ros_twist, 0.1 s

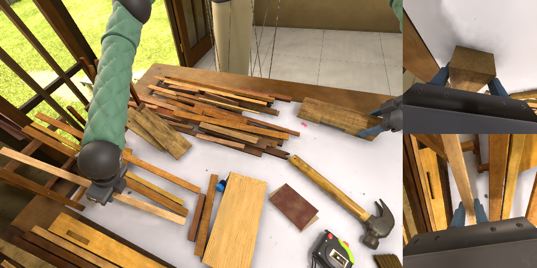R 813 -901 93, -10 -35 -93, -79 60 -14, 21. L 916 -20 30, -39 -27 -88, 57 -82 0, 75. Camera 1127 -655 623, -60 13 -79, 37 92 -13

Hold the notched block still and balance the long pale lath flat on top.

right_twist: {linear: {x: 0.039, y: 0.046, z: 0.168}, angular: {x: 0.00, y: 0.00, z: 0.00}}
right_gripper: {position: 0.000}
left_twist: {linear: {x: 0.002, y: -0.006, z: -0.001}, angular: {x: 0.00, y: 0.00, z: 0.00}}
left_gripper: {position: 0.065}
